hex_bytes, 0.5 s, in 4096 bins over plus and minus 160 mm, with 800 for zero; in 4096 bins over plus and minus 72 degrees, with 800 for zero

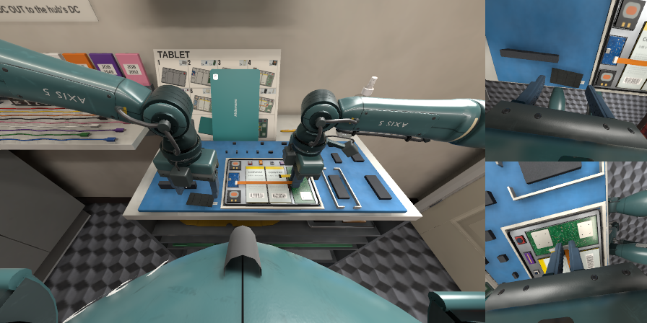R 145 356 273, 2 100 0, -1 0 -100, 12. L -109 330 223, 0 100 0, 99 0 -12, 78. Base. Head 0 46. Camera 388, 0 72 70, 100 0 0

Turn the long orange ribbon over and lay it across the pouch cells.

7FF7FD80A800800800CCE8008008008008008004B2800800800800800
